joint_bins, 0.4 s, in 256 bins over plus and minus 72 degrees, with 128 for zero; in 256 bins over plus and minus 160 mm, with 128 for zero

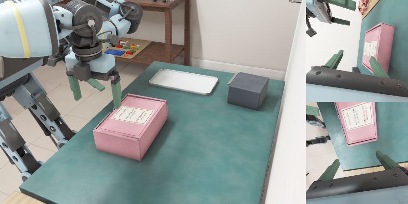R joints 116 35 -94 96 92 -87 -32, 518 -164 196, 0 0 -100, 100 5 0, 110. L joints 85 18 -107 128 -22 -97 1, 425 -20 173, 93 -28 -24, -21 11 -97, 80. Torso joints 435. Base. Camera 942 -665 583, -39 75 -54, 90 43 -5

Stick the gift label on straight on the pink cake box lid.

done
